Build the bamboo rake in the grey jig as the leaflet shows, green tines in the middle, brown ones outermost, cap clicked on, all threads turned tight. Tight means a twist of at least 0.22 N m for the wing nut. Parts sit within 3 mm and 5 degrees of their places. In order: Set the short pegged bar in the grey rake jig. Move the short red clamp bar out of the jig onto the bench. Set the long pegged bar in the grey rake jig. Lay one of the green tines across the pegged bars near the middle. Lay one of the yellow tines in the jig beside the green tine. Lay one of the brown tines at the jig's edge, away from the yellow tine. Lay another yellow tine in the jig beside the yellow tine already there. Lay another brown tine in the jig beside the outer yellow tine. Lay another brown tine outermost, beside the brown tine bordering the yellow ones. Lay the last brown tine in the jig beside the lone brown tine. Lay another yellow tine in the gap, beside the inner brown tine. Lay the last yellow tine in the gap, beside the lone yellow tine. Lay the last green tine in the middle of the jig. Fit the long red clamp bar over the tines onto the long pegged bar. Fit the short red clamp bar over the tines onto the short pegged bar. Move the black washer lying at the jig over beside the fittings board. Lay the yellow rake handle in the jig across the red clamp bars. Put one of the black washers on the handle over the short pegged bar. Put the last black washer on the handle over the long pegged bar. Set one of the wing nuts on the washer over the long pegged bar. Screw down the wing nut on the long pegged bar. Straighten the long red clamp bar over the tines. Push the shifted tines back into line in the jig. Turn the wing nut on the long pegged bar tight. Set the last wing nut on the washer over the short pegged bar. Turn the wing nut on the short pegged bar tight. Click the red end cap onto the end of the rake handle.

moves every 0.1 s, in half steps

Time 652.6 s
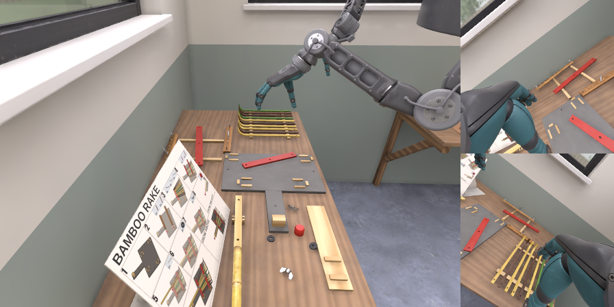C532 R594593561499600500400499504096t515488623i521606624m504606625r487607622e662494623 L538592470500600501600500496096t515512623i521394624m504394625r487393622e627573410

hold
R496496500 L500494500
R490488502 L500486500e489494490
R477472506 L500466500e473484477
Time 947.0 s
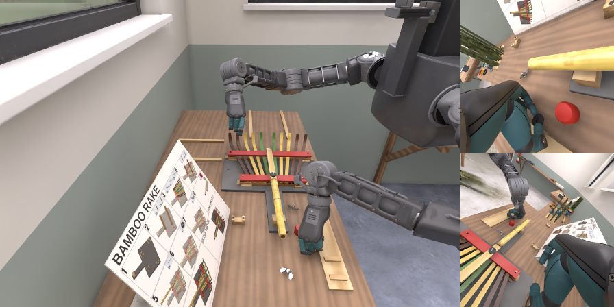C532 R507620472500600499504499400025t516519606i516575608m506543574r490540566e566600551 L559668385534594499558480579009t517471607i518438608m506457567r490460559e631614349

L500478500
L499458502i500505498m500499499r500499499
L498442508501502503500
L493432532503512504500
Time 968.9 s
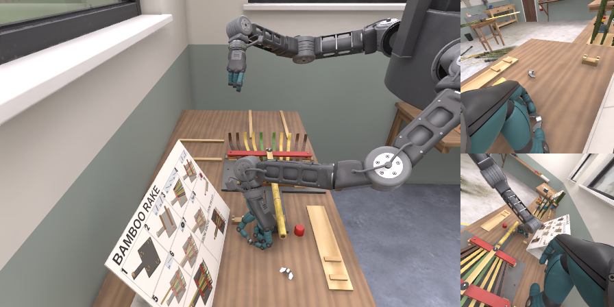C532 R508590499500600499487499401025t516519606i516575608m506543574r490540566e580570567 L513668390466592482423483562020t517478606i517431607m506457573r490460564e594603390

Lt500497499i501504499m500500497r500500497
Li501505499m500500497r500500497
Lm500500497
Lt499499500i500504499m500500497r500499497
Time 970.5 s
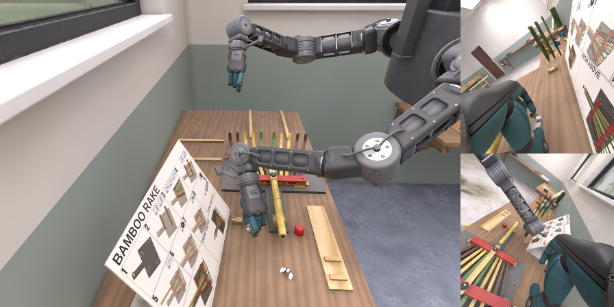C532 R508590499500600499487499401025t516519606i516575608m506543574r490540566e580570567 L513659393505598481480519596019t517477606i517430608m506456568r490459560e587595392

L494502512491560453500
L495502513491560453500
L495502513491560453500e490484502
L496502512492558453500
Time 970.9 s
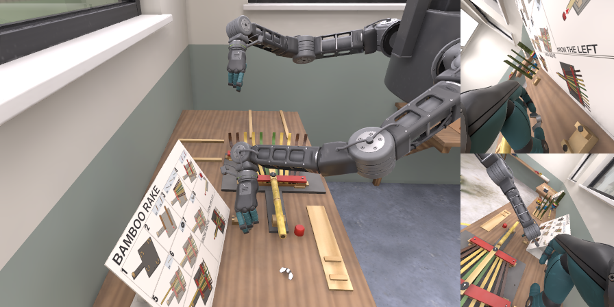C532 R508590499500600499487499401025t516519606i516575608m506543574r490540566e580570567 L513659395526591467529525592019t517477606i517431608m506456568r490459560e585593394

L496502512492558453500
L498506513491558455500
L500510513490556457500
L499520511494546463500
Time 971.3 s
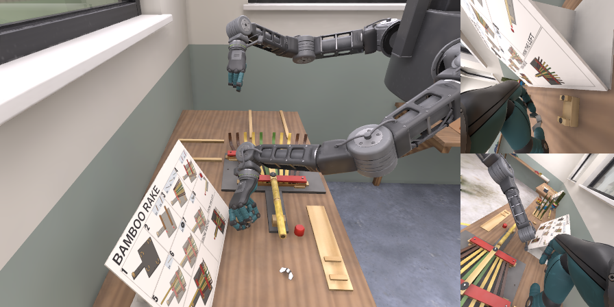C532 R508590499500600499487499401025t516519606i516575608m506543574r490540566e580570567 L513659397536577448570514570019t517477606i517431608m506456568r490459560e584591393

L500530509497536471500
L499534506497520483500
L501532503t499500500i501503499r500500501
L500520500t499500500i500501500r500500501
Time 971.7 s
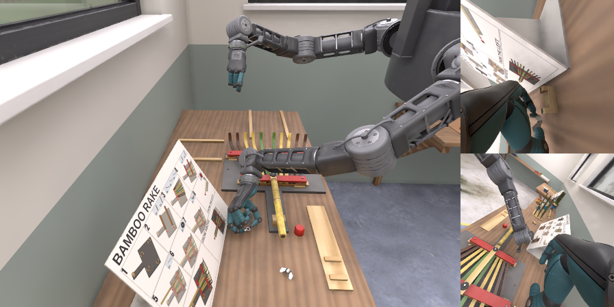C532 R508590499500600499487499401025t516519606i516575608m506543574r490540566e580570567 L513665398537571440582505557019t516477606i517430608m506456568r490459560e584593395

Lt500501500i500499500r500500499
Lt500503500i499497500r500500499
Lt498505500i499495499
Lt499505500i499494500m500500503r500501503
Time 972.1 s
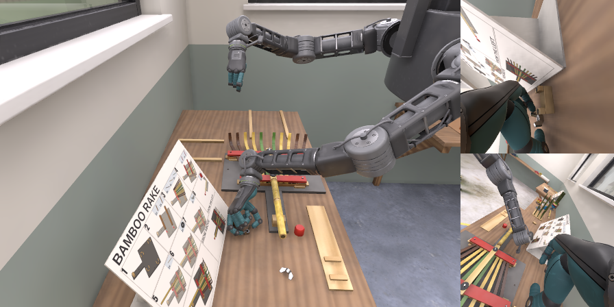C532 R508590499500600499487499401025t516519606i516575608m506543574r490540566e580570567 L512666397537571440582506558024t516481607i517427608m506456568r490459559e585593396

Lt500503500m500501504r500501505
Lt501501500i500498500m500501505r500501505
Lm500500503
L500500500504500502500r500500502
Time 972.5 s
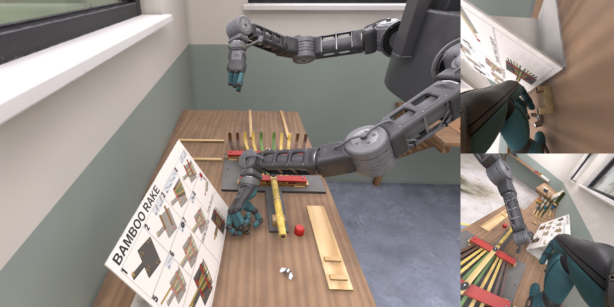C532 R508590499500600499487499401025t516519606i516575608m506543574r490540566e580570567 L512666397537571440582506558028t516483607i516423608m506457573r490460565e585593396

L500500500510500507500m500500501
L500500500518498514500
L501500498527496518500e517492448
L500500500538496526500
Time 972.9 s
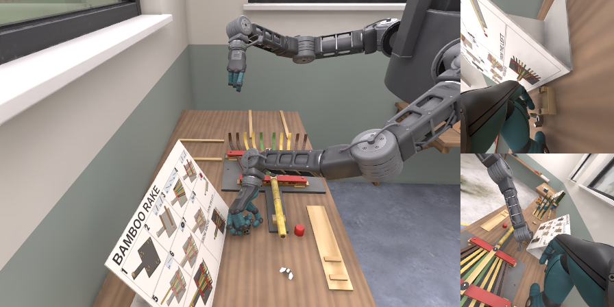C532 R508590499500600499487499401025t516519606i516575608m506543574r490540566e580570567 L512667398532580450580505559028t516483607i516423608m506457574r490460566e587593389

L498498499546494533500
L499500497550494534500
L501502498548494533500
L500502500543494531500
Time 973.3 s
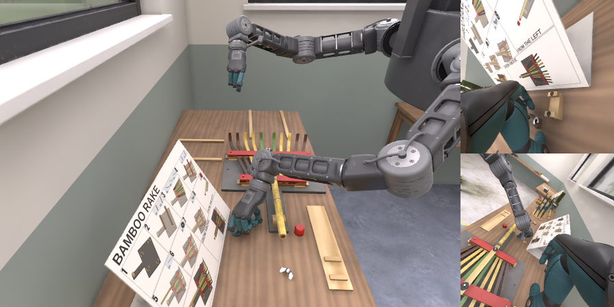C532 R508590499500600499487499401025t516519606i516575608m506543574r490540566e580570567 L511667399512597481577503564028t516483607i516423608m506457574r490460566e596592373

L500502500535494524500
L500502500523496516500
L500500500515498510500
hold
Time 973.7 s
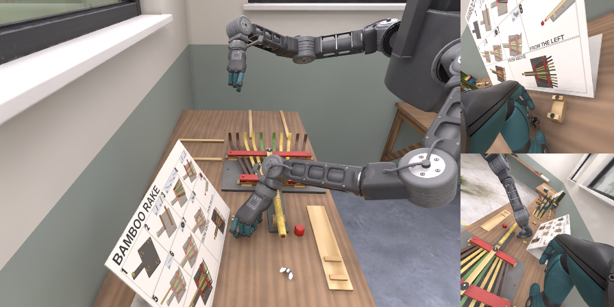C532 R508590499500600499487499401025t516519606i516575608m506543574r490540566e580570567 L511668400500600500575500566028t516483607i516423608m506457574r490460566e602592367

hold
hold
R498510508 L500490500e498490495
R493522519500498500500 L501478498e497486492
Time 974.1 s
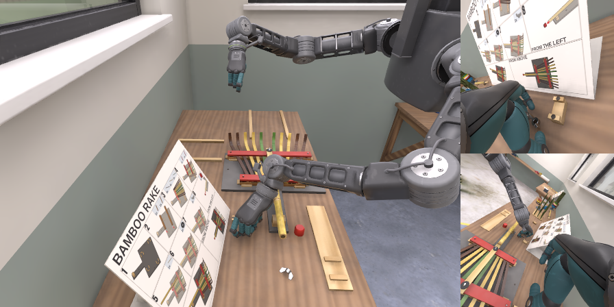C532 R508592500500600499487499401025t516519606i516575608m506543574r490540566e580570567 L511666400499600500575500566028t516483607i516423608m506457574r490460566e603591366

R485544537500496500500 L499472497500492500500e496488495
R479564554500494500500 L501474498500482500500
R472584573500494500500 L504482497500470500500
R468592580500494500500 L504492497500464500500
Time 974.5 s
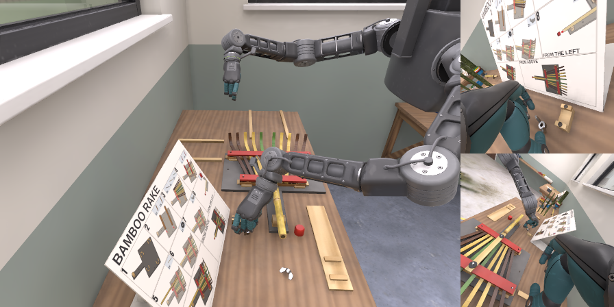C532 R503605512500600499491499400025t516519606i516575608m506543574r490540566e582574569 L511662399499600501564500577028t516483607i516423608m506457574r490460566e601590366

R470590577501494498500 L502502496501470498500
R474576563502494501500 L502506496499482497500
R482552545502494501500 L501506498498492499500
R490532529
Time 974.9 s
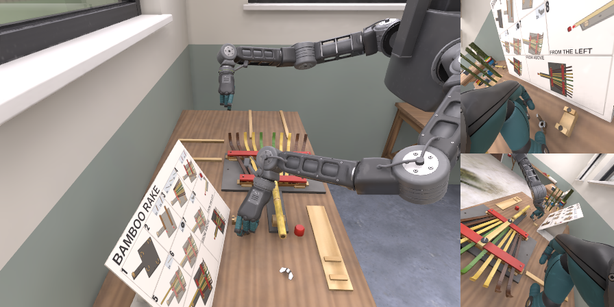C532 R499619524501600500496500400025t516519606i516575608m506543574r490540566e582576568 L512663399500600500554500584028t516483607i516423608m506457574r490460566e600592369

R495512513 L500502500
R498504504
hold
hold
L500510500
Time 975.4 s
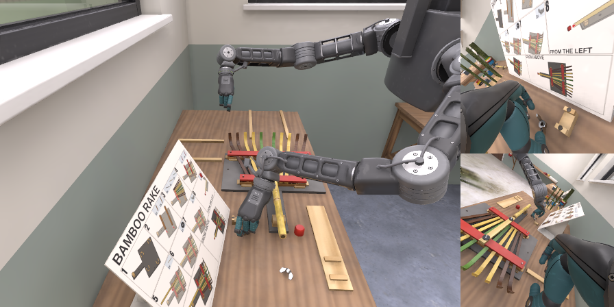C532 R498621525500600500496500400025t516519606i516575608m506543574r490540566e582576567 L511663399500600500555500584028t516483607i516423608m506457574r490460566e599592369

L500520500
L501526503502500501500
L501524503
L500516500
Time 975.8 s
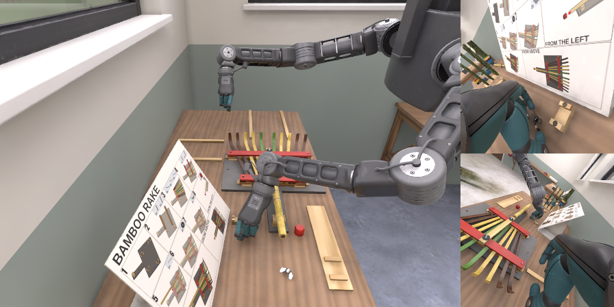C532 R498620525500600500496500400025t516519606i516575608m506543574r490540566e582576567 L512668399499600501555500584028t516483607i516423608m506457574r490460566e600594371

hold
hold
Lt501495500i501505500
hold
Li501505500
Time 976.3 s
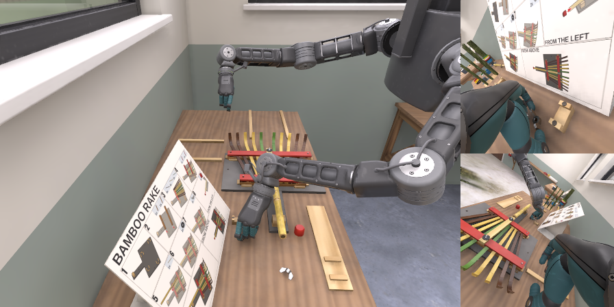C532 R498620525500600500496500400025t516519606i516575608m506543574r490540566e582576567 L511668399499600501555500584023t516480607i517427608m506457574r490460566e600594371

Lt500497500i500505500
Li500505500
Lt500501499i500501499
Lt500498499i500503498m500500498r500500498
Lt500495498i501505497m500500497r500500497
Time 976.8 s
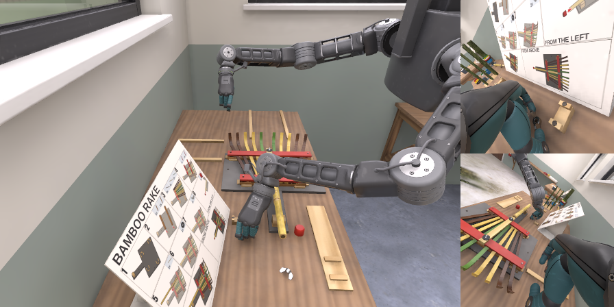C532 R498620525500600500496500400025t516519606i516575608m506543574r490540566e582576567 L511668399499600501555500584021t516479606i517430607m506457574r490460565e600594371

Li501504499m500500497r500500497
Lt501494499i501507499m500500497r500500497
Lm500500497r500500497
Li501507498m500500497r500500497
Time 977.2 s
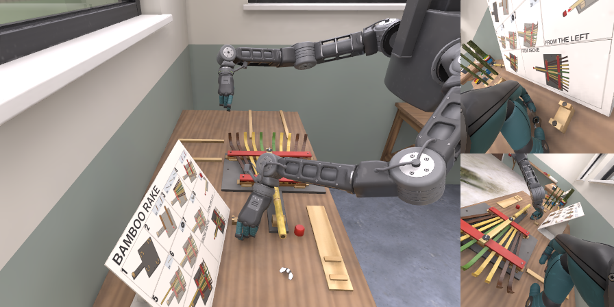C532 R498620525500600500496500400025t516519606i516575608m506543574r490540566e582576567 L511668399499600501555500584019t517478607i517431608m506457569r490460561e600594371

Lt500494498m500500497r500499497
L500498500
L500488500m500500497r500499497
L500472500
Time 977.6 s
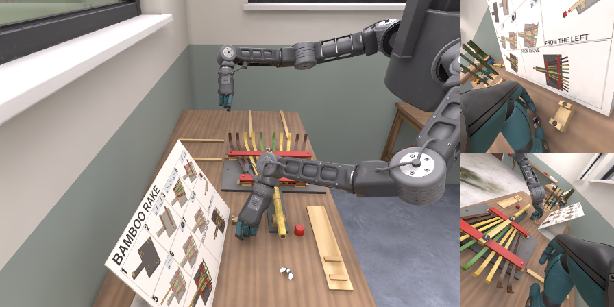C532 R498620525500600500496500400025t516519606i516575608m506543574r490540566e582576567 L511667399499600501555500584019t517477606i517431608m506457566r490459558e600594371

L501452503500502500500
L503436508500504500500m500499498r500499499e499474479
L509426536500516500500e499472479
L517426565500530500500e499476484
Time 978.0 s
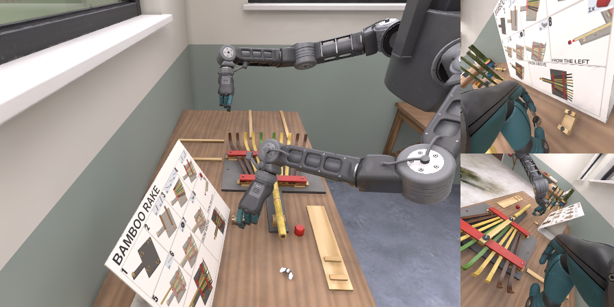C532 R498620525500600500496500400025t516519606i516575608m506543574r490540566e582576567 L512655401499600501558500581019t517477606i517430608m506456563r490458556e600589367

L528444599501544498500e497486492
L533466620501554498500e494496504
L536484633500560500500e488506514
L536494637500560500500e485510521
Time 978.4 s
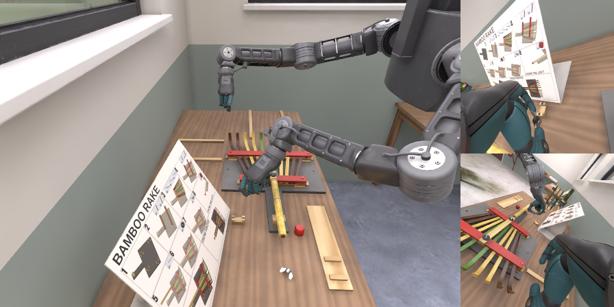C532 R498620525500600500496500400025t516519606i516575608m506543574r490540566e582576567 L519647424499600501583500555019t517477606i517430608m506456563r490457556e599588367

L538500636500560500500e482512527
L537500635502562501500e479510532
L537500635502562501500e476510537
L537500635501560498500e473510545
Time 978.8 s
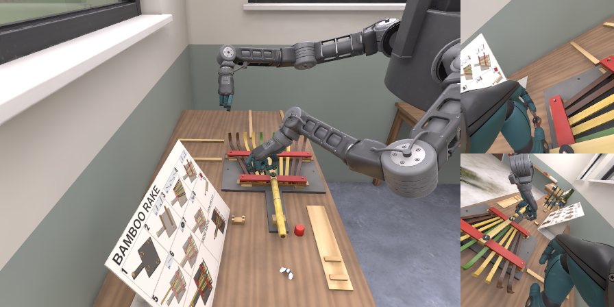C532 R498620525500600500496500400025t516519606i516575608m506543574r490540566e582576567 L527647452499600501599501515019t517477606i517430608m506456563r490457556e594590374

L537500635501560498500e470510550
L535500634500560500500e470508554
L534502627502558501500e469506556
L532504617502554501500e471502557
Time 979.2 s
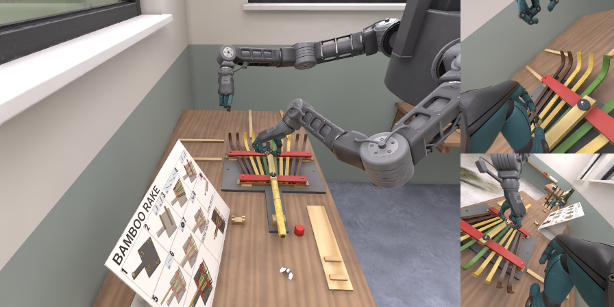C532 R498620525500600500496500400025t516519606i516575608m506543574r490540566e582576567 L535647480500600501596500472019t517477606i517430608m506456563r490457556e588592385

L527508597500544500500
L521508578500534500500
L512512551501524498500
L508512529503514499500
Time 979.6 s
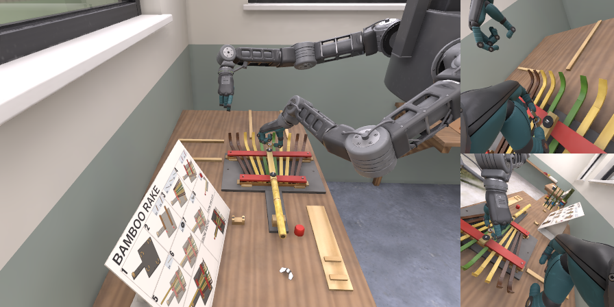C532 R498620525500600500496500400025t516519606i516575608m506543574r490540566e582576567 L539649496500600500586500448019t517477606i517430608m506456563r490457556e584593395

L503508511502506501500
hold
hold
hold
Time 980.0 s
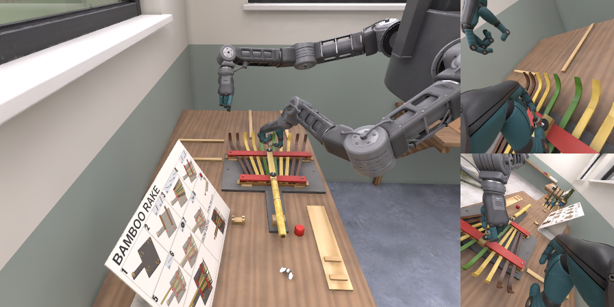C532 R498620525500600500496500400025t516519606i516575608m506543574r490540566e582576567 L540650498500600501584501446019t517477606i517430608m506456563r490457556e584593395

L498506499
L498510499499500502500
L500514500
L500512500
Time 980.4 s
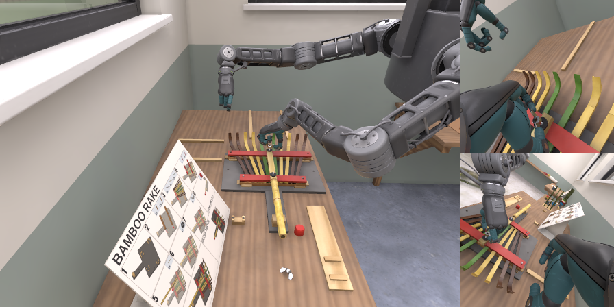C532 R498620525500600500496500400025t516519606i516575608m506543574r490540566e582576567 L540652498499600501584501446019t517477606i517430608m506456563r490457556e585594396

L500512500
L499510502
hold
hold
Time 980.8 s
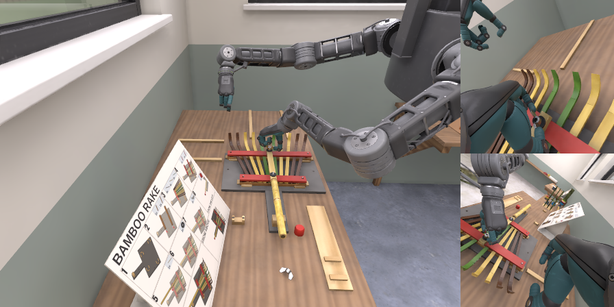C532 R498620525500600500496500400025t516519606i516575608m506543574r490540566e582576567 L540653498499600501584501446019t517477606i517431608m506456563r490457556e585595396

hold
L498500499500516500500
L498500499500538500500
L500500500500562500500e482460482
